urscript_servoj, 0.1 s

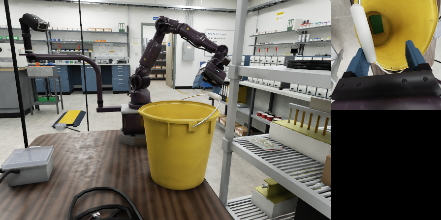R joints -48 23 -3 96 -38 72 55, 361 207 318, 37 -49 -79, -1 -85 53, 73. Camera 1108 -112 451, -94 21 -25, 21 98 2
servoj([-0.8335, 0.3963, -0.0582, 1.6724, -0.6685, 1.2558, 0.9516])
rq_move(58)

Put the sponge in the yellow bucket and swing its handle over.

servoj([-0.8028, 0.3138, -0.0633, 1.6820, -0.6524, 1.2744, 0.8846])
